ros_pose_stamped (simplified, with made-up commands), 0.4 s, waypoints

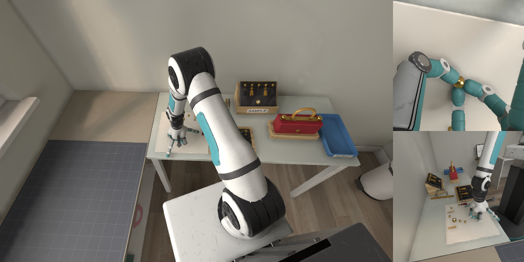R 558 70 6, 0 0 -100, 91 40 0, 11, tips 0 -13 133, 113 -37 129, 9 11 133, -8 11 133, -112 -37 130. Camera 10 163 924, 52 -19 -83, -34 -94 0
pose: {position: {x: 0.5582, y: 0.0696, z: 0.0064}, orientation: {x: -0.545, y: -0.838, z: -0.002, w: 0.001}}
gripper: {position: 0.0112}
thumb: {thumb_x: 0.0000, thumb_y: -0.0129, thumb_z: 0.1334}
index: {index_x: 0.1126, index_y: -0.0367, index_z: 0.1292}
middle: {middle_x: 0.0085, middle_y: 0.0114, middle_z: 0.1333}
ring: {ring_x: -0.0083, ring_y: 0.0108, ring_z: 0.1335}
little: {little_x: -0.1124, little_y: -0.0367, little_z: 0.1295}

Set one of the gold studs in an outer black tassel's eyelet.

pose: {position: {x: 0.5578, y: 0.0697, z: 0.0117}, orientation: {x: -0.546, y: -0.838, z: -0.002, w: 0.001}}
gripper: {position: 0.0080}
thumb: {thumb_x: 0.0000, thumb_y: -0.0109, thumb_z: 0.1314}
index: {index_x: 0.1074, index_y: -0.0346, index_z: 0.1345}
middle: {middle_x: 0.0075, middle_y: 0.0104, middle_z: 0.1313}
ring: {ring_x: -0.0073, ring_y: 0.0098, ring_z: 0.1315}
little: {little_x: -0.1081, little_y: -0.0356, little_z: 0.1338}
